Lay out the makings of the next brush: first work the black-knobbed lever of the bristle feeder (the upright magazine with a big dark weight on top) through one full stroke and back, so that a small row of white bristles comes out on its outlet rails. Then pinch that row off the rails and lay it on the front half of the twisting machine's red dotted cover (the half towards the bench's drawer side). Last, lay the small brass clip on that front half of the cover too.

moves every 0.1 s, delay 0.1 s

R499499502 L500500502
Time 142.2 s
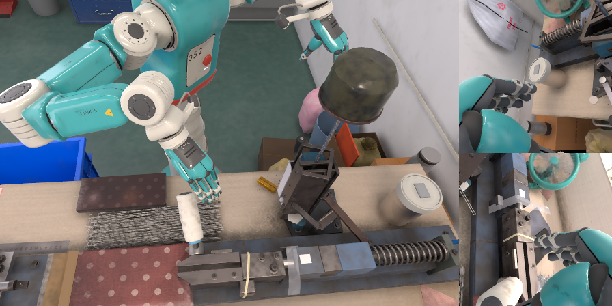C555 R492609314500600500577500437063t510492581i514569582m503570583r492570580l481569568e427590330 L545588361500600500423500563063t510508581i514431582m503430583r492430580l481431568e552572418

R501500501
R507501500500502498500
R516503498502504496500
R524505497504506493500e527522488
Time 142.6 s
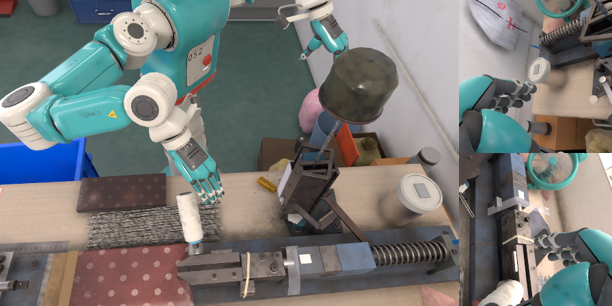C555 R496609313503600502576499434063t510492581i514569582m503570583r492570580l481569568e430592329 L545588361500600500423500563063t510508581i514431582m503430583r492430580l481431568e552572418

R530508497506508491500e531529489
R532511498507510491500e534531492
R530511500508510492500e535527495 L499499502
R525510503508509493500e529523499
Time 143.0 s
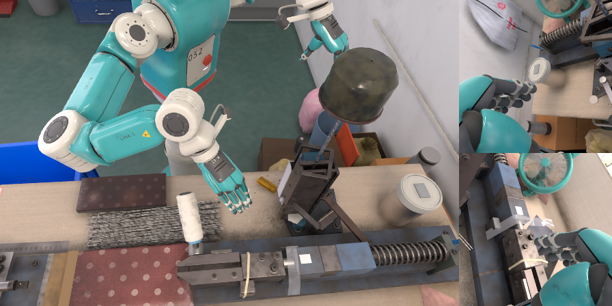C555 R509614312516598511566498425063t510492581i514569582m503570583r492570580l481569568e444604326 L545588361500600500422500563063t510508581i514431582m503430583r492430580l481431568e552572418

R516507503506507496500e521517501
R507503503
R501500502
R499499501500500499500
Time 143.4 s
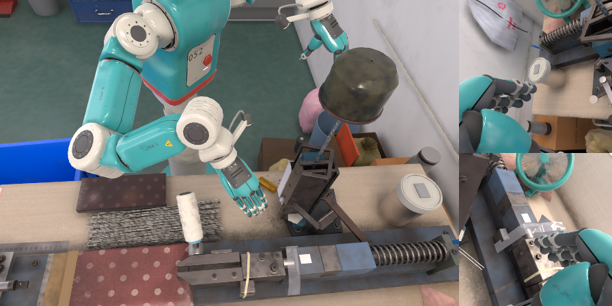C555 R514616313520597516561501421063t510492581i514569582m503570583r492570580l481569568e449608326 L545588361500600500422500563063t510508581i514431582m503430583r492430580l481431568e552572418

hold
hold
R500499502m500498500
Ri498500500m500487498r500491501l500498501
Rt500500499i497500499m500469489r500474496l501484504
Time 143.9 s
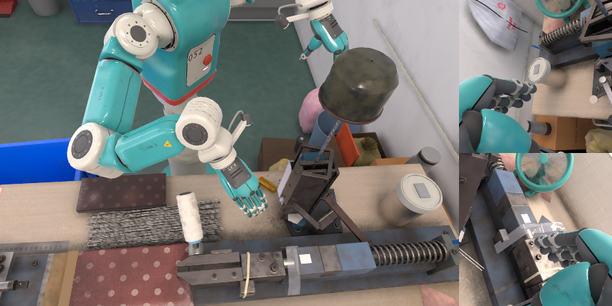C555 R514616313521596516561500421063t510492581i514569582m503569583r492570580l481569568e449608326 L545588361500600500423500563063t510508581i514431582m503430583r492430580l481431568e552572418

Rt500499498i497500498m501463473r501459479l504463496
Ri498500498m502473470r502466467l505460477
Rt500499499m501489478r501483470l503474470
Rl501493476
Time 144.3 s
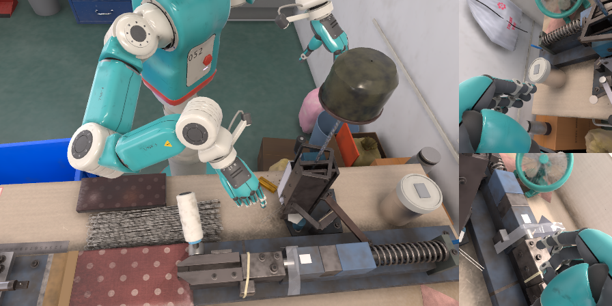C555 R514616313521596516561500421047t510492580i511568581m504530555r493527556l486527557e449608326 L545588361500600500422500563063t510508581i514431582m503430583r492430580l481431568e552572418

Rm500500497r500500495l500500491
Rt500501499i500499499r500500497l500501496 Lt500498501i500502501m500502500r500502500l500502501
R503505501t500507496i499490493m500500499 L499502501500502499500t500488501i500512501m500512500r500512500l500509504
R508513501t500512493i500489493 L498506501500506497500r500512500
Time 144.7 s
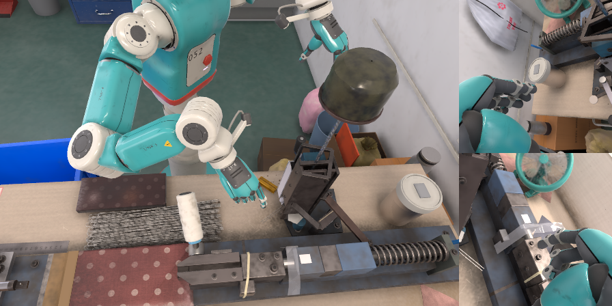C555 R514617313521596516561500421044t510494579i510565579m504529550r493526545l486526540e449609326 L544588361500600500423500564060t510504582i514434583m503434583r492433580l481434569e552572418

R512519502t500511493i500489494 L498511501501510496500t500489500i500511500m500512500r500512500l500507503
R513522502499500500500t500510496i501490498 L498514501501513495500t500493499i500507499m500505500r500505500l500507501
R514522501t501510498i501489499 L498516501501515493500t500497500i500503500m500505500r500505500
R514522500t501511500 L498517501502516493500t500497500i500500499m500501500
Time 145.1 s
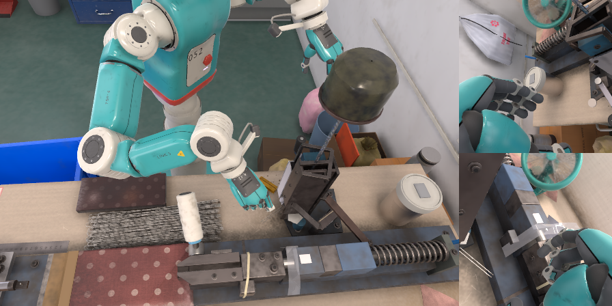C555 R520626313521597516561500421022t510508573i511551573m504529549r493526544l486526540e452613328 L544594361508600501436505577037t510493582i514446583m503445583r492445580l481445572e553576420

R514523500t500508499i500494498m500500499r500500499l501500499 L498517501502516493500t501488498i500505499m500504499
R514523500t500502499i500497500m501500500l501500500 L498518501502516493500t500497500i500502500m500501500
R512520502t500501499i501496499m501500500 L498518501502516493500t500501500i500501500m500501500
R510517503t500508497i502487495m500500499r500500499l500500499 L498517500501516493500
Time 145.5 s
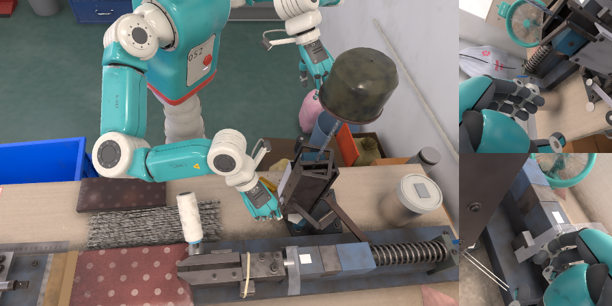C555 R526636313520597516561500421013t511514572i511545572m505529549r493526543l486526539e456617330 L544602361519598501457507590030t510488582i514448583m503447583r492447580l481445572e555581422

R507510503t500503501i500500501m499500500r500501500l500499500 L498517501501516492500i500499500
Rt500499501l500500501 L497518501501516492500
Rt501498501m500500501r500500501l500500501 L497518501502516493500
Rt500499500 L497518501502516493500
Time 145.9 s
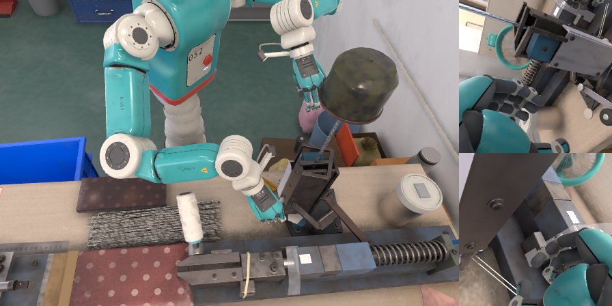C555 R528638313521597516561500421009t511517572i511543573m504529549r493527543l486526539e458619331 L543608360529596498477509597033t510491582i514447583m503447583r492447580l481445572e556584424

L497518501502516493500
L497517501501516493500
L497518501501516493500
L497518501502516493500
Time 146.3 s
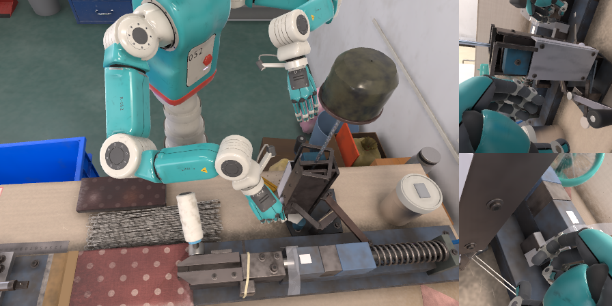C555 R528638313521597516561500421010t511517572i511545573m504529549r493526544l486526540e458619331 L542616360538592493502507600033t510491582i514447583m503447583r492447580l481445572e557588426

L498517501502516493500
L498517501501516493500e501505505
L499518501501514493500
L501519500501511495500
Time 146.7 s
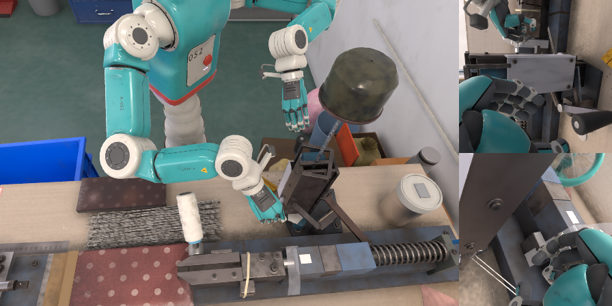C555 R528638313521597516561500421010t511517572i511545573m504529549r493526544l486526540e458619331 L542625359546588485528502596033t510491582i514447583m503447583r492447580l481445572e557592428

L505520498501506497500
L509521497
L510521497
L509518498500500500500t500498500i500502500m500502500r500502500l500503500
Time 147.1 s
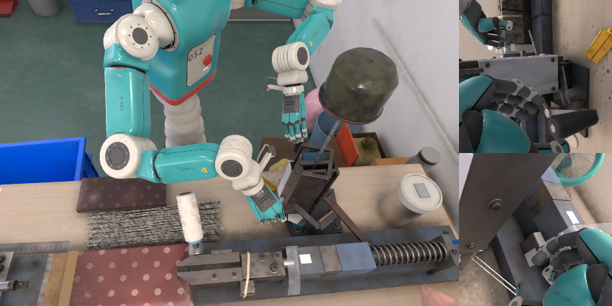C555 R528638313521597516561500421010t511517572i511545573m504529549r493526544l486526540e458619331 L545634358547587483533500594033t510491582i514447583m503447583r492447580l481445572e557597429

L507514498t500495500i500505500m500505500r500505500l500506500
L506510499r500505500
L503506500t500495500i500505500m500505500r500505500l501506500
Lt500496500i500504500m500505500r500505500l501506500
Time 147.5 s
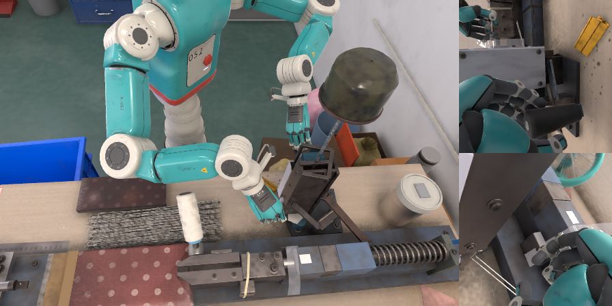C555 R528638313521597516561500421010t511517572i511545573m504529549r493526544l486526540e458619331 L548639357547587484533500594025t510487582i514452583m503452583r492451580l481451572e557599429

Lt500496500i500504500m500505500r500505500l500506500
Lt500496500i500505500m500505500r500505500l500505500
Lt500496500i500499500m500505500r500505500l500505500
Lt500496500i500499500m500501500r500505500l500505500
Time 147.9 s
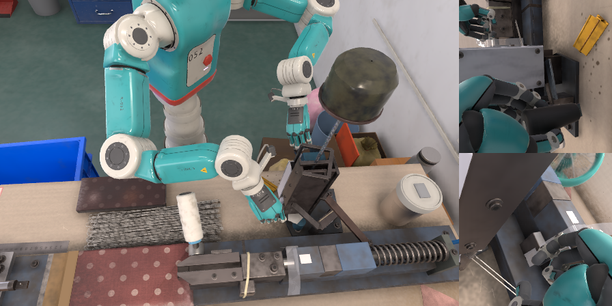C555 R528638313521597516561500421010t511517572i511545573m504529549r493526544l486526540e458619331 L548639357547587483533500594017t510482582i514455583m503457583r492458580l482458572e557600429

Lt500497499i500504499m500501499r500504500l500503500
Lt501482493i500512497m500506497
Lt504471484i499519493m500511495
Lt505467479i499521491m501512494
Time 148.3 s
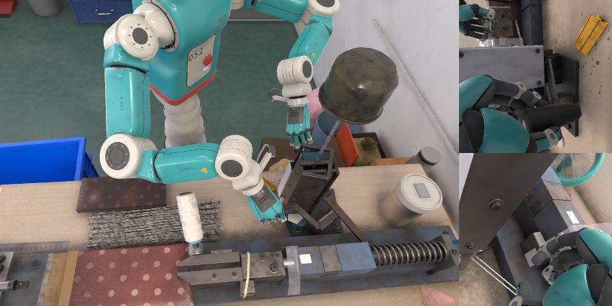C555 R528638313521597516561500421010t511517572i511545573m504529549r493526544l486526540e458619331 L548639357547587484533500594014t510480582i514455583m502457583r492462580l482461572e557600429

Li499521491m501511495
R498499502 L498498502i500523490m501512495r500501500l500501500
Lt504469480
hold
R499499502
hold
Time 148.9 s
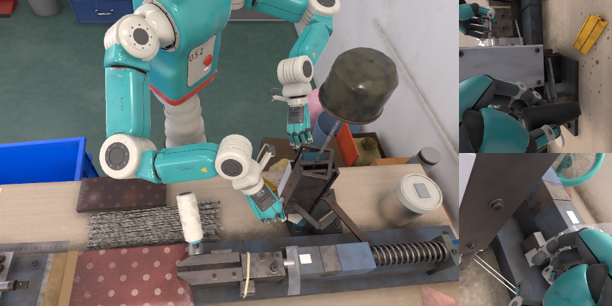C555 R527638313521597516561500421010t511517572i511545573m504529549r493526544l486526540e457619331 L548639357547587483533500594012t511478581i514455583m502458583r492463580l482462572e557600429

L496499501500499500500
L492499498500496500500
L487499495500493500500
L482499490500488500500
L479499486500484500500
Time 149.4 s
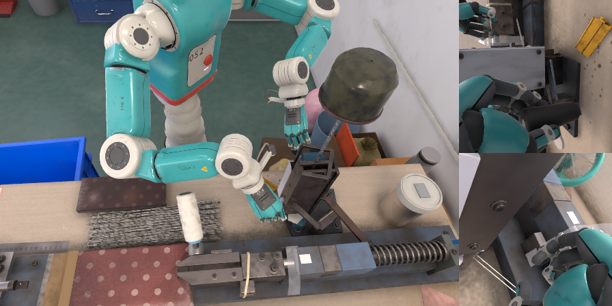C555 R528638314521597515561500421010t511517572i511545573m504529549r493526544l486526540e457619331 L546639356548587486528500596012t511478581i514455583m502458583r492463580l482462572e556601426

L479498483500483500500
L480499481500484500500
L483499482500486500500
L486498484500488500500
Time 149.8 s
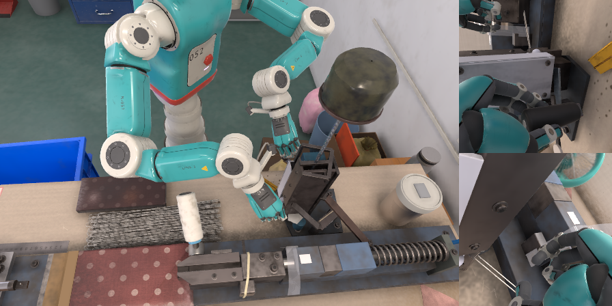C555 R528638314520597515561500421010t511517572i511545573m504529549r493526544l486526540e458619331 L539639349550587499502500600012t512480582i514457583m502459583r492463580l482462572e550604410

L490498487499492500500t502467479i499520491
L492499491499495500500e492497488
Le496497493
Li499517492m501508495
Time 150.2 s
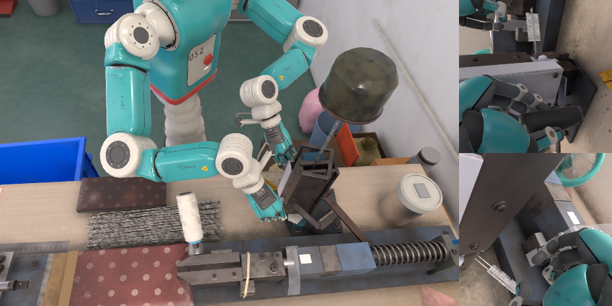C555 R528638314520597515561500421010t511517572i511545573m504529549r493526544l486526540e458619331 L536639346550587505490500599012t511482582i514459582m502460583r492463580l482462572e547604405

hold
hold
L500498503500506500500
L504498510500511500500
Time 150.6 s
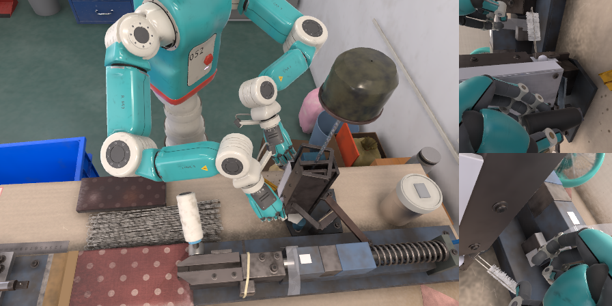C555 R528638314521597515561500421010t511517572i511545573m504529549r493526544l486526540e458619330 L536639345550587505490500599013t510482582i515460582m502460583r492463580l482462572e547604405

L509499516500515500500
L512499518499517500500
L514499518499518500500t504464477i498515493m501509495
L516498516500517500500
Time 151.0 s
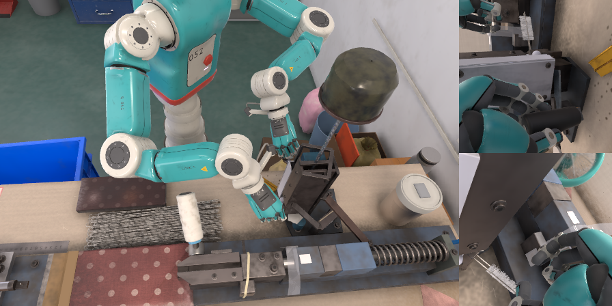C555 R528638314521597516561500421010t511517572i511545573m504529549r493526544l486526540e458619331 L540639351549587495509500600012t510482582i515459582m502460583r492463580l482462572e553603416

L514498513500515500500
L512498510500512499500t504470485i498513495m501508496
R498499500 L508498506500508499500t501490498i499505499m501504499
L505498504500505500500t501502500i500499500m500500499r500499500l500499500
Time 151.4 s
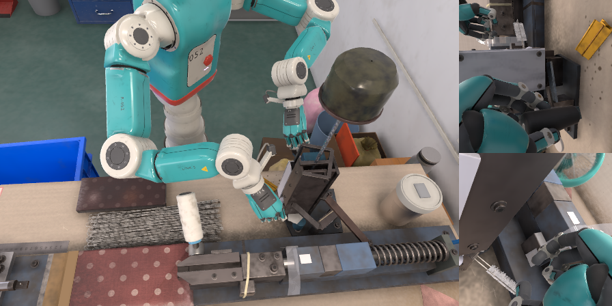C555 R528638314521597516561500421010t511517572i511545573m504529549r493526544l486526540e458619330 L547639357547587485530500595013t508480581i515458583m502458583r492463580l482462572e556601427

Lt501504500i500498500m500498500r500496500l500496500
Lt500506499i500497499m499496499r500494500l500495500
Lt500515499i500486499m500487499r500482500l499484501
Lt500511500i500485499l500485501
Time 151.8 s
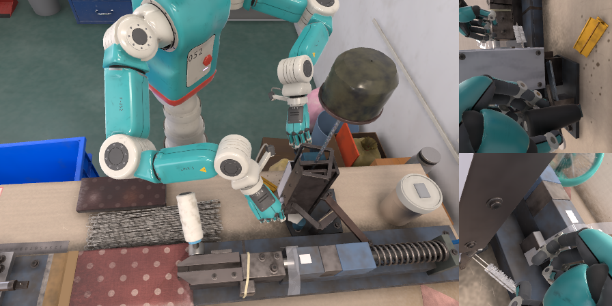C555 R527638313521597516561500421010t511517572i511545573m504529549r493526544l486526540e458619330 L548639357546587483535500594019t509484582i516454583m502455583r492460580l482459572e557600429

Li498490500m501492500l500488500
Li498499500l501495499
R500504502 L498496503t501500500l501498499
R502511504 L495488505i500503500
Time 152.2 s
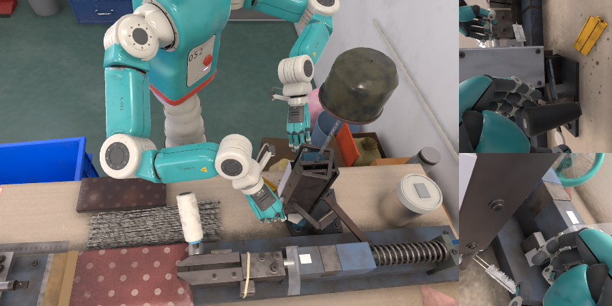C555 R527638313521597516561500421010t511517572i511545573m504529549r493526544l486526540e458619331 L548638357547587483534500594042t509495582i514442582m503444583r492444580l481444573e557599430

R503515504 L494479510
R503517504 L497472517
R502515503t500506500i500495500 L504470525e503480523
R500511503 L512472532e501480533
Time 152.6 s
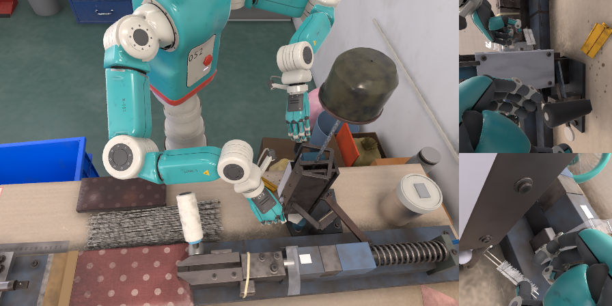C555 R529645314521597516561500421010t511517572i511545573m504529549r493526544l486526540e458622333 L547629362547587483534500594041t510495582i514444582m503444583r492444580l482443572e558593436

R500507502i501495500 L517478535
Rt501502500i501495500 L519484535
Ri501495500 L517489531
Rt500498500i500495499 L514493524
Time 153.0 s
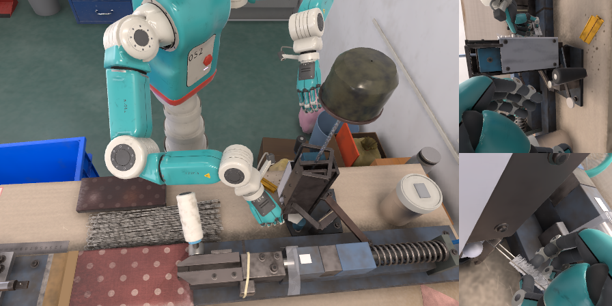C555 R529648315521597516561500421001t511523572i512539573m504529549r493526544l486526540e458623333 L553621375546587483534500594041t510495582i514444582m503444583r492444580l482443572e556589449

Rt500499499i500497498r500500499 L508496515
Rt500502498i501495496m500500498r500500498l500500498 L503498507
R498495500l501500498
R497488500t500505499i501494497m500500498r500500498 L499500501
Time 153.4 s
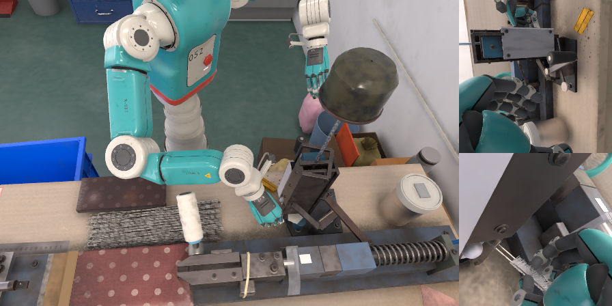C555 R529648315521597516561500421001t511522571i512537573m504529549r493526543l486526539e458623333 L557619382546587483534500594041t510495582i514444582m503444583r492444580l482443572e554589457

R495482499m500500498r500500498l501500498
R493480497m500500498
R494484497i501497499m500500498r500500498
Rt500502502i500499502m500500503r500500503l500500503
